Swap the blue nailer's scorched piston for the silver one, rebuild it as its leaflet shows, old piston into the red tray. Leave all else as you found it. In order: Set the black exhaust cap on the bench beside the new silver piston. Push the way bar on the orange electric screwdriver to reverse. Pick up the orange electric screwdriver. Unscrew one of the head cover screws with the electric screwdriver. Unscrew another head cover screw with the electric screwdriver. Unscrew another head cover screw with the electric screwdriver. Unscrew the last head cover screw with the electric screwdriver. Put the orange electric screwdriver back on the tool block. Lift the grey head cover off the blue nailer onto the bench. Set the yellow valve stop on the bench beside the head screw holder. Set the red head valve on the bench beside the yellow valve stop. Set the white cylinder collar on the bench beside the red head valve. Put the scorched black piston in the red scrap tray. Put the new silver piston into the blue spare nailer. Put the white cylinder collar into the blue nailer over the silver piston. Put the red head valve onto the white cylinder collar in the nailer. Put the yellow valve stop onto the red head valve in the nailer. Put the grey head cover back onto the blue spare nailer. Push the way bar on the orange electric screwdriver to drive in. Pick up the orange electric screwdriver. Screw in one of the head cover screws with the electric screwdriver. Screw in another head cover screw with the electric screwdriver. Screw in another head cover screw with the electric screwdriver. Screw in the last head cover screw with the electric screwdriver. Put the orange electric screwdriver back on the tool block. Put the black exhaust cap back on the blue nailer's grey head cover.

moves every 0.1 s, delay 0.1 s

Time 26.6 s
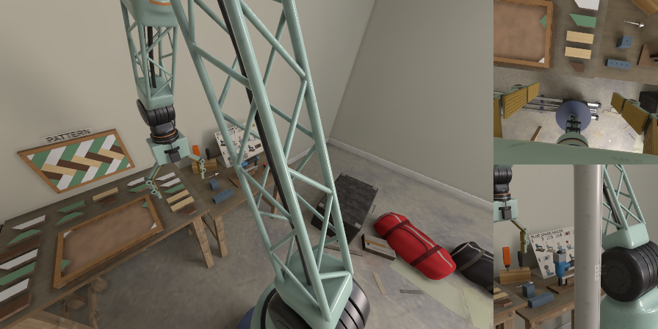C538 R429632380500600500580500561176e483460322 E462538

hold
B500496498
B500486493
B500471487
B501458481
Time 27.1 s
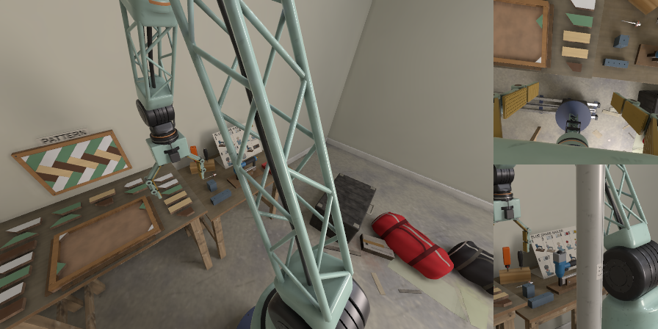C538 R429632380501600500580499561176e480460321 E462538

B502449477
B502445475
B503443475
B505447476
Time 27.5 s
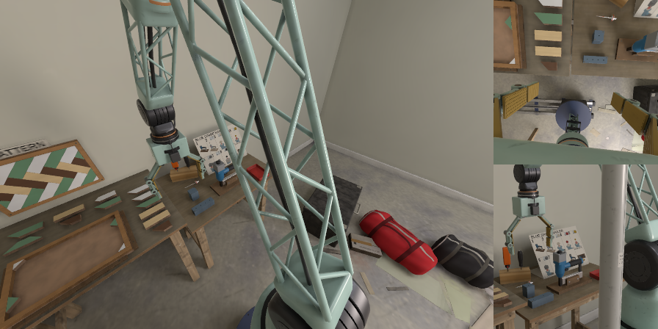C538 R429632380500600500580500561176e483460323 E462538

B505454479
B504466484
B503479490
hold
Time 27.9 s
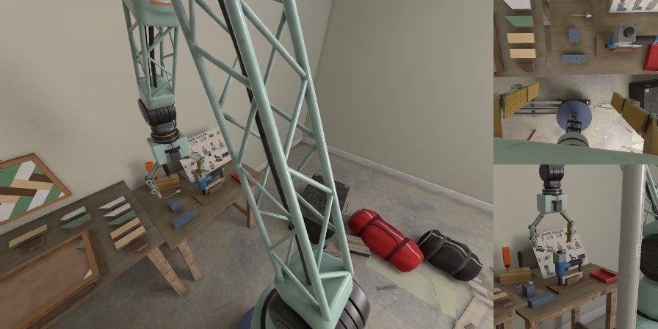C538 R429632380499600499580501560176e483460322 E462538

hold
hold
hold
hold
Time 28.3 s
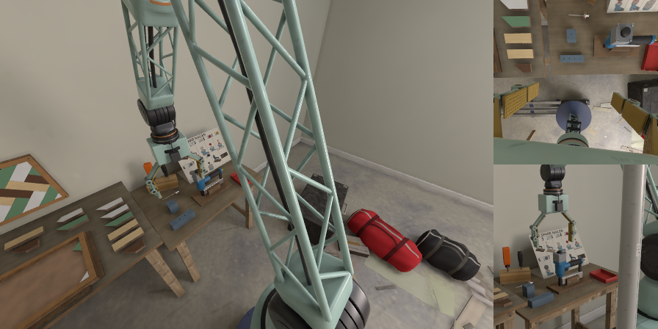C538 R429632380500600500580500561176e483460322 E462538

hold
E504501
E523504
E551508
E573512
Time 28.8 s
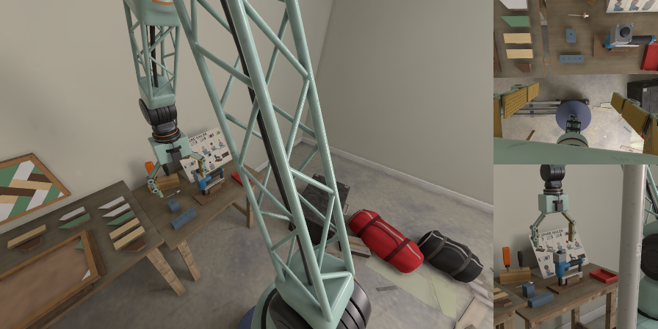C538 R436632383500600500582500557176e487459323 E464538

E576513
E556510
hold
hold
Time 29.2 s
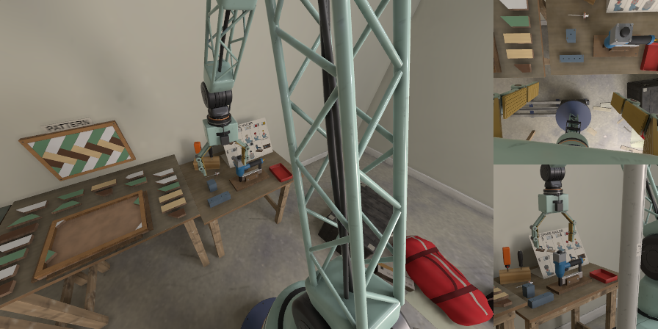C541 R483631395500600500595500531176e515458323 E481541

hold
hold
hold
hold
R503500507500499500460
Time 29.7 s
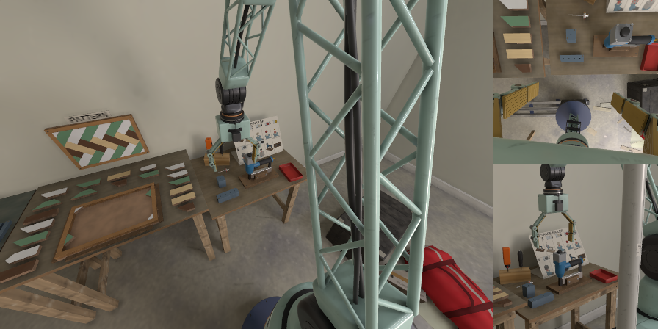C541 R488631395500600500596500529176e517458322 E482541

R506501516500499500460
R509502529500498500460
R512503539500497500500
R516504546500497500460
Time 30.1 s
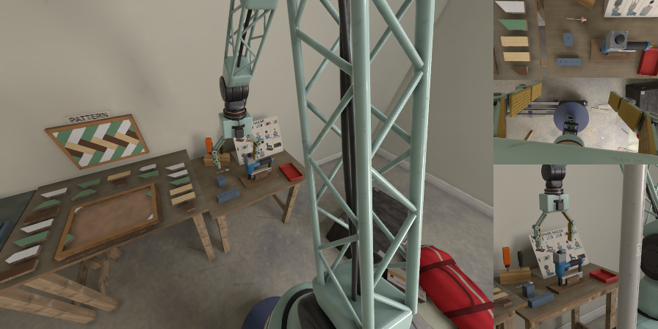C541 R491631406500600499595500532152e519462330 E482541

R517504549501497500460
R517503549502496500460
R517504549502496499460
R517504550502497499460
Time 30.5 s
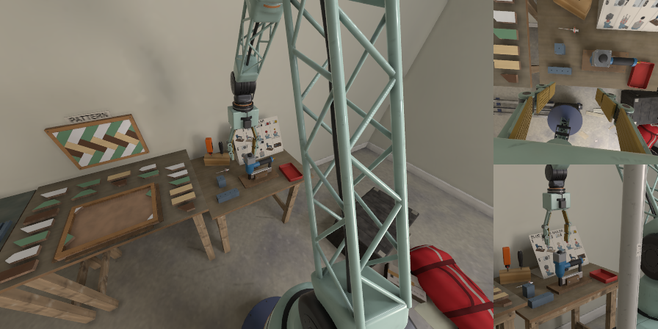C541 R499633427499600498593501537094e522469344 E482541

R516504550502497499462
R516505548502496499500
R515507545502496500500
R511515534
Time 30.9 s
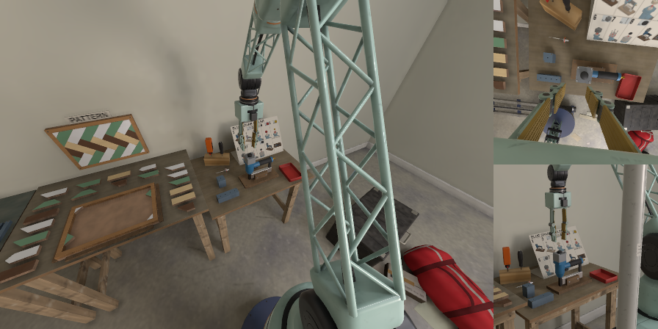C541 R506635447499600497591502542056e525479357 E482541

R507522521503499499500
R503523509503499499500
R501518503
R500510500
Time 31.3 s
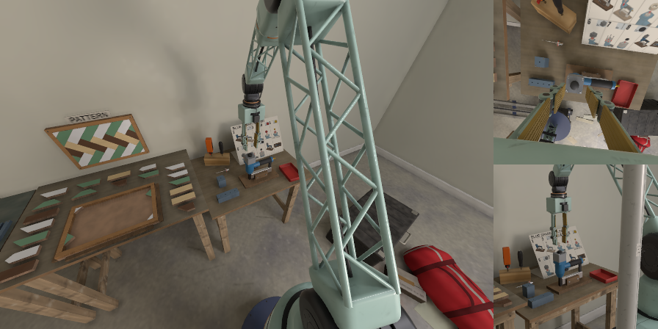C541 R508644453500600498590501543056e525485364 E482541

R499504499
hold
hold
hold
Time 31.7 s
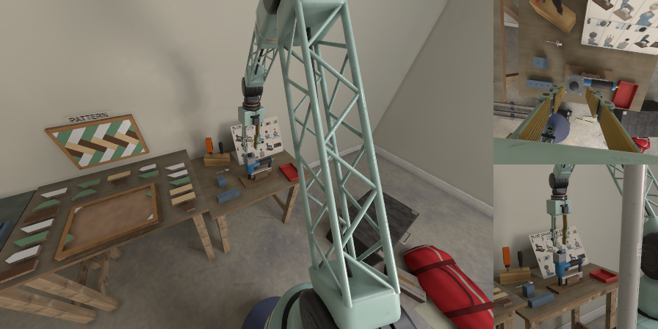C541 R508645453500600500590500543056e525485364 E482541

R500500500
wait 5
R499500500
hold
hold
hold
R499507499500500500488
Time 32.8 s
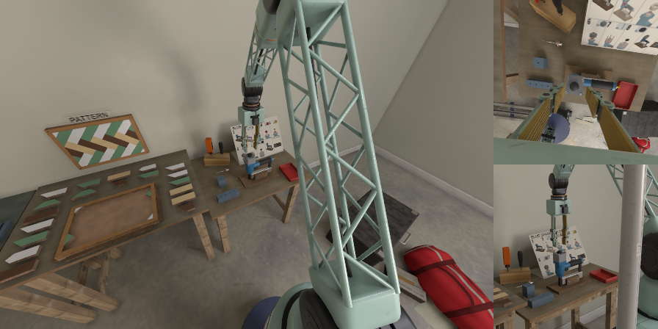C541 R508645453500600500590500543056e524485364 E482541

R498513498
R497518499
R498517499
R499516499
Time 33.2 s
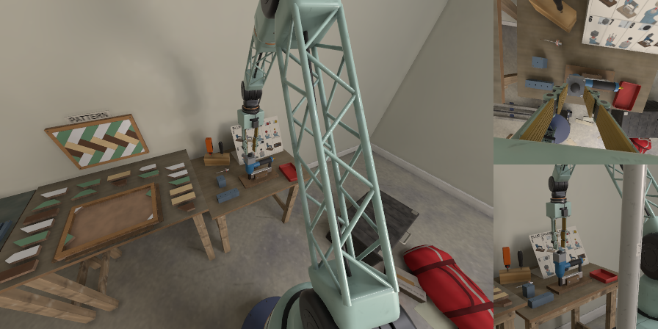C541 R507651452500600500590500543044e523488366 E482541

R499513499
R499507500
R500502500
hold
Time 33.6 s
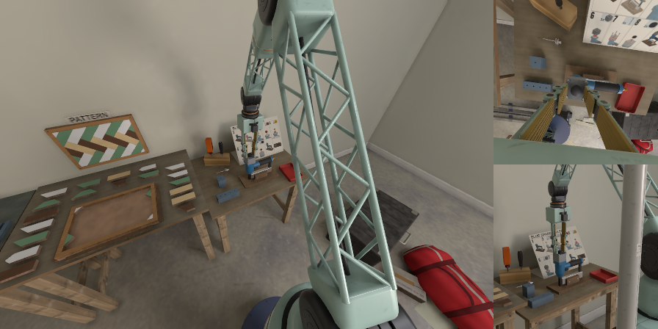C541 R507655452500600500590500543044e523489368 E482541

R500499500500501500475
R500500500
hold
hold
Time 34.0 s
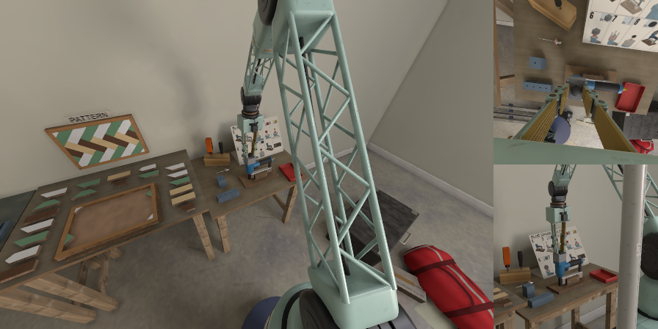C541 R507655452500600500591500542028e523489368 E482541

hold
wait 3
R500496500
R499492500
R498485500
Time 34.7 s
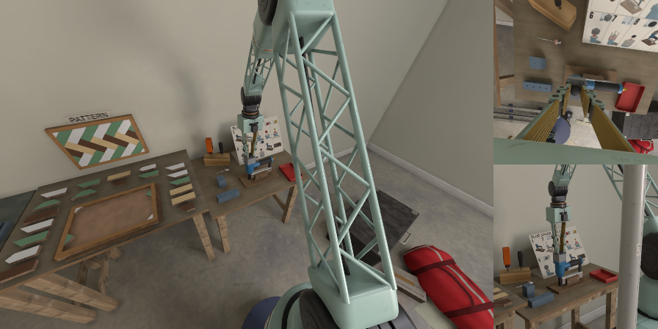C541 R507654452500600499591500543027e523488367 E482541

R495483501
R480486505
R464492509
R452499513
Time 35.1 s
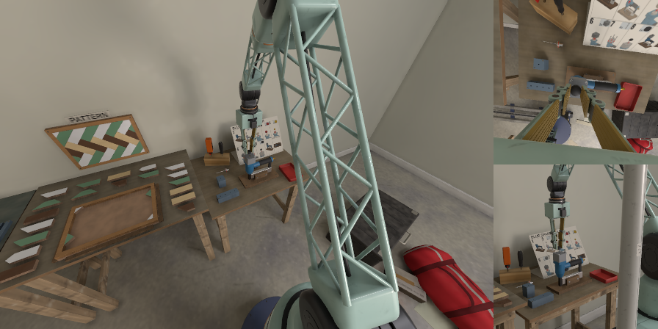C541 R499647454500600500591500542027e519488366 E482541

R447503513
R446507513
R448513511
R454523509
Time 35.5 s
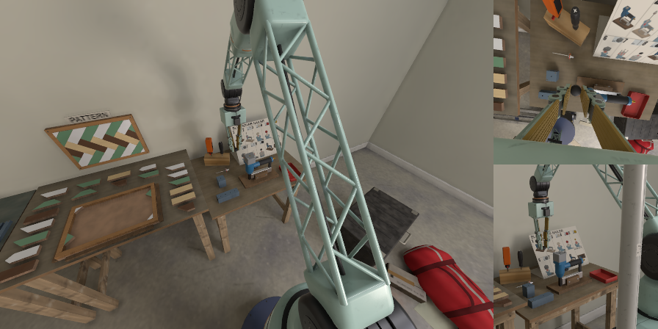C541 R479649459502600498591499542027e506496370 E482541

R460535506
R471545502
R480551499
R487554498
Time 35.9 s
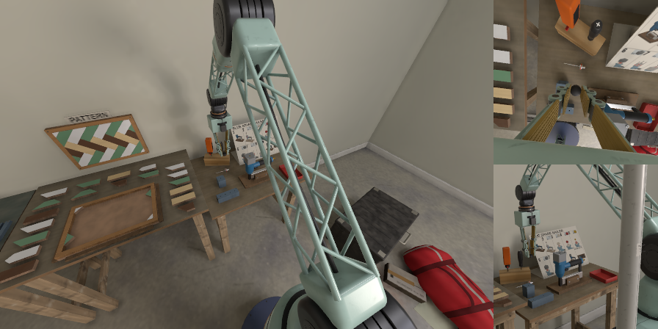C541 R464665461502600498591499543027e496509377 E482541

R489555497
R489555496
R490553496
R493551497
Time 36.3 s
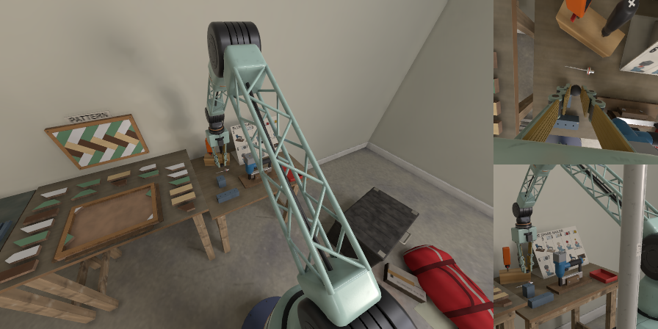C541 R458691460501600498590500543027e490523384 E482541

R495546498
R498537499
R500527499
R501517500
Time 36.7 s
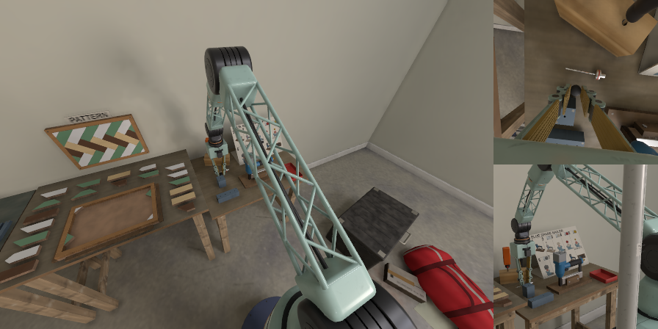C541 R456706459501600499590500543027e487533389 E482541

R500512500
R500507500
hold
hold
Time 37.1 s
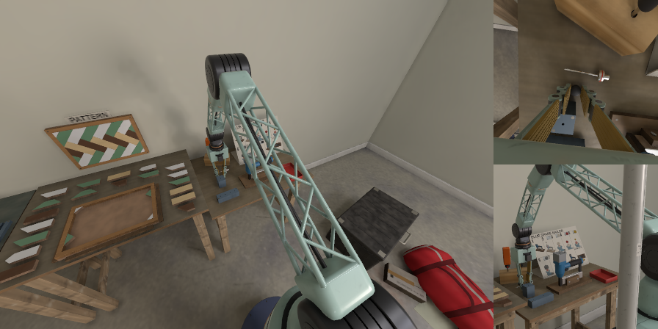C541 R456710459500600500590500543027e486535390 E482541

R500502500500500500516
hold
hold
hold
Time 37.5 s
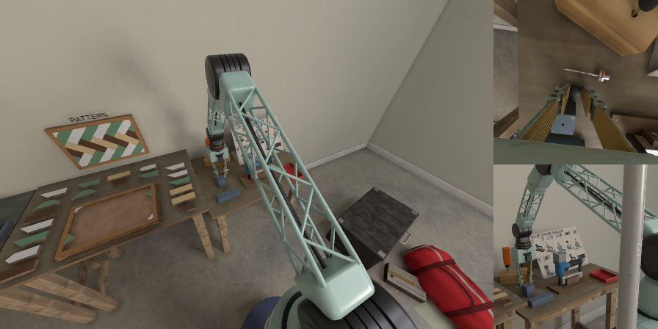C541 R456710459500600499590500543044e486535390 E482541

R500495500
R500488500
R500476501500499500524
R500466502
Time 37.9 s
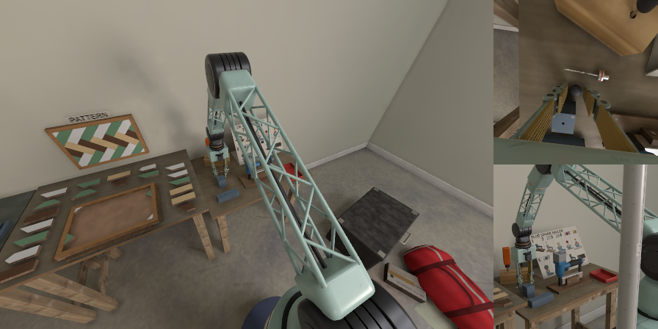C541 R456707459500600500590500543044e487531388 E482541

R498459503500495500500
R496455506500488500500
R495454509499484500500
R494454511499482499500
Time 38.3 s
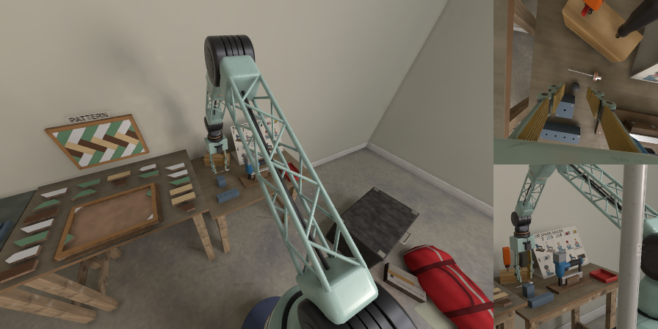C541 R455686462500600501583500556068e489520383 E482541

R493454513499481499500
R493455512499481500500
R493457513499482500500
R492460514500482500500
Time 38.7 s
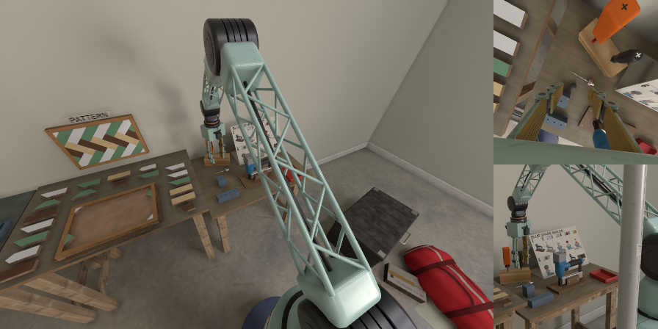C541 R453669466500600500567500574068e491513379 E482541

R491466516500481500500
R491470517499481499500
R488473522499482499500
R484477528500482500500
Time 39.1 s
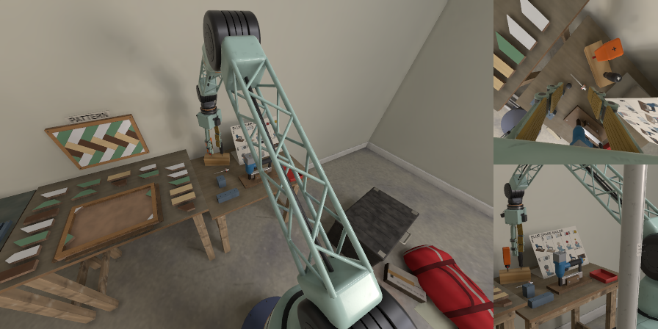C541 R448653475500600500541500591068e490514379 E482541

R481484535500482500500
R478493539500482500500
R477502541501482500500
R478505539501483501500
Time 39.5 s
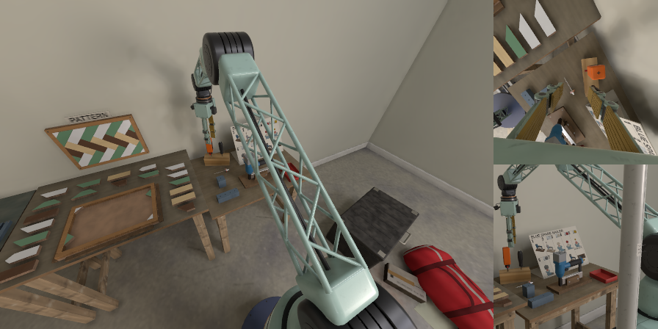C541 R441648488501600499518501598068e486531387 E482541

R482505533501486501500
R487506525502490501500
R492504515502494501500
R496502507
